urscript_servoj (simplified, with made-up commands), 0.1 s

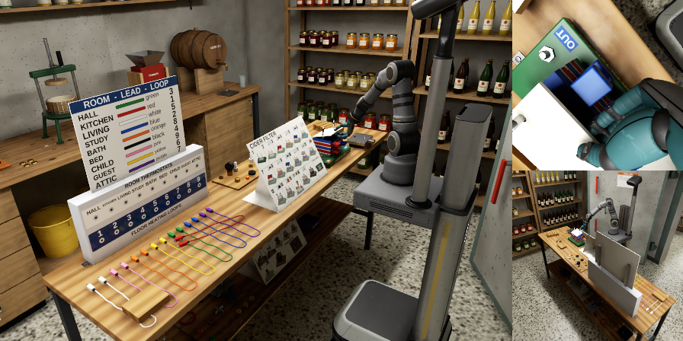R joints 42 12 1 122 48 27 98, 452 -233 149, 94 0 -34, -34 -3 -94, 3, tips 12 31 104, 16 46 105, 2 46 105. Torso joints 593. Base. Camera -319 1436 823, 55 -71 -44, -80 -60 -4
servoj([0.7323, 0.2026, 0.0197, 2.1378, 0.8422, 0.4794, 1.7069])
rq_move(247)
set_thumb([0.012, 0.031, 0.104])
set_index([0.016, 0.046, 0.105])
set_middle([0.002, 0.046, 0.105])
set_torso([0.593])
set_base([0.000, 0.000, 0.0000])

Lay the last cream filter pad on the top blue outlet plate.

servoj([0.7561, 0.1345, 0.0019, 2.1957, 0.8407, 0.5106, 1.6798])
rq_move(245)
set_thumb([0.012, 0.031, 0.103])
set_middle([0.002, 0.045, 0.105])
